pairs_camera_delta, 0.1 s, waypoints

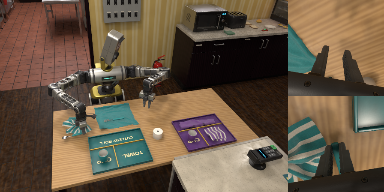R -422 249 1569, -4 81 58, 39 55 -74, 13. L 21 77 1729, -4 81 59, 91 26 -31, 28. Base. Camera 1178, 4 -81 -58

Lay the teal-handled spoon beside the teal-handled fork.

R: position x=+11 y=-22 z=-3 rotation rx=+0.4 ry=+1.0 rz=+0.4 grip=-4 | L: position x=+4 y=+1 z=-2 rotation rx=-0.2 ry=+4.1 rz=+2.9
